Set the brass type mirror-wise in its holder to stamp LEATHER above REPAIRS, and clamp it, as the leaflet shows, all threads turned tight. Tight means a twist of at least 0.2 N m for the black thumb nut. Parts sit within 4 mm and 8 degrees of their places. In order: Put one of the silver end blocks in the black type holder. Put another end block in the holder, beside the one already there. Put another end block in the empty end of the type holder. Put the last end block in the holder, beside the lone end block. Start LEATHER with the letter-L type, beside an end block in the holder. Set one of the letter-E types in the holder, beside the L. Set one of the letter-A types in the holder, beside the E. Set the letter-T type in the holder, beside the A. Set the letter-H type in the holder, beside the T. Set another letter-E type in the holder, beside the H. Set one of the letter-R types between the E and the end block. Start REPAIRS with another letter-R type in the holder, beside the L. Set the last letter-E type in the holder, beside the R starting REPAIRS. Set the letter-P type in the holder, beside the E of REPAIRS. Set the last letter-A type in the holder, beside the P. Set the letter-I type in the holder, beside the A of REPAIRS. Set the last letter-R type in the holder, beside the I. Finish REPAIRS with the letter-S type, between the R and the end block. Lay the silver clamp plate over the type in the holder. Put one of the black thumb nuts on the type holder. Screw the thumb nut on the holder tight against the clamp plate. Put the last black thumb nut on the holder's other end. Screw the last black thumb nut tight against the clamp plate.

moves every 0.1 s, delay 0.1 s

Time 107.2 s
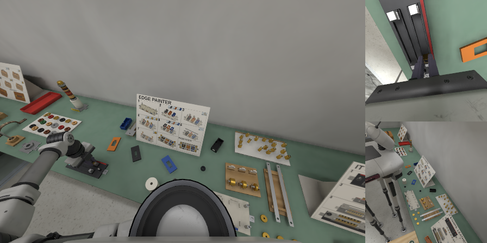C550 R378666314500600500526500596012e414587234 E500549

hold
hold
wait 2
R505484504500494500500
R511468509500486500500
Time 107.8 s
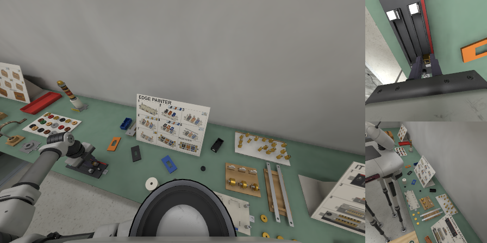C550 R379667314500600500526500596021e414587234 E500549

R521466517500475500500
R531473525500466500500
R533478527500462500500
R532479525500461499500
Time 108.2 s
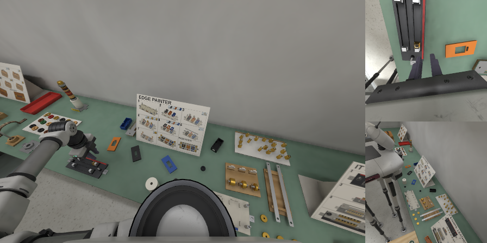C550 R387654321500600500491500600021e413580236 E500549

R532479525500461499500
R532478525500464500500
R528481523500471500500
R523485518501480499500
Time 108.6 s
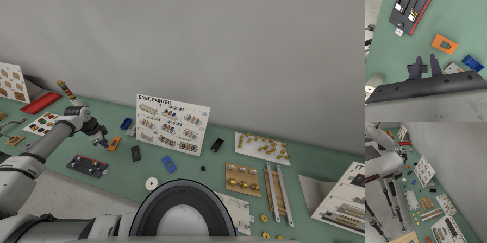C550 R401644332499600500439500579021e413574244 E500549

R513491510501490500500e500500508
R504497503500497500500e500501501
Re500501501
hold
